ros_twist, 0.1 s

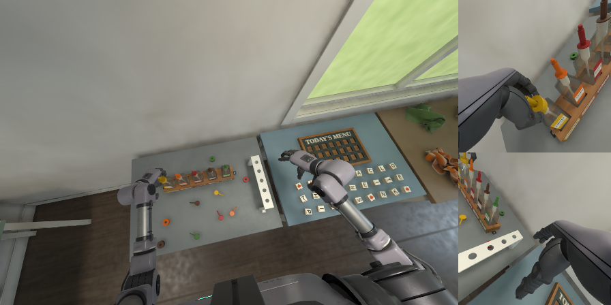R 350 -329 1091, 0 0 -100, 91 42 0, 96, tips 15 -12 123, 26 105 124, 5 106 125, -16 106 122, -40 102 103. L 453 313 950, 0 1 -100, -93 36 1, 29, tips 15 -25 124, 22 -69 125, 5 -68 125, -12 -42 56, -28 -39 51. Base. Camera 215 -11 1789, 35 -7 -93, -20 -98 0

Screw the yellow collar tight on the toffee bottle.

right_twist: {linear: {x: 0.000, y: 0.000, z: 0.000}, angular: {x: 0.00, y: 0.00, z: 0.00}}
right_gripper: {position: 0.096}
right_thumb: {thumb_x: 0.000, thumb_y: 0.000, thumb_z: 0.000}
right_index: {index_x: 0.000, index_y: 0.000, index_z: 0.000}
right_middle: {middle_x: 0.000, middle_y: 0.000, middle_z: 0.000}
right_ring: {ring_x: 0.000, ring_y: 0.000, ring_z: 0.000}
right_little: {little_x: 0.000, little_y: 0.000, little_z: 0.000}
left_twist: {linear: {x: 0.000, y: 0.000, z: 0.000}, angular: {x: -0.07, y: 0.00, z: -2.01}}
left_gripper: {position: 0.014}
left_thumb: {thumb_x: 0.000, thumb_y: 0.000, thumb_z: 0.000}
left_index: {index_x: 0.000, index_y: 0.000, index_z: 0.000}
left_middle: {middle_x: 0.000, middle_y: 0.000, middle_z: 0.000}
left_ring: {ring_x: 0.000, ring_y: 0.000, ring_z: 0.000}
left_little: {little_x: 0.000, little_y: 0.000, little_z: 0.000}
cmd_vel: {linear: {x: 0.000, y: 0.000}, angular: {z: 0.00}}
